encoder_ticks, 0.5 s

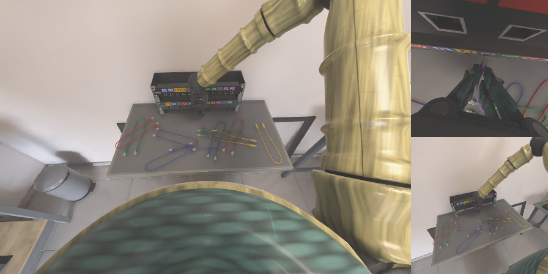R joints 123 11 37 107 -82 -42 94, 742 -8 78, 26 -4 -97, -19 -98 0, 11. Torso joints 734. Base. Head -3 54. Camera 123 -4 673, 59 -3 -81, -5 -100 0
3451,2170,2473,3260,1116,1576,3115,11,734,0,0,2048,2016,2661

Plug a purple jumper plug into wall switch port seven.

3432,2198,2496,3239,1173,1554,3000,0,734,0,0,2048,2017,2660
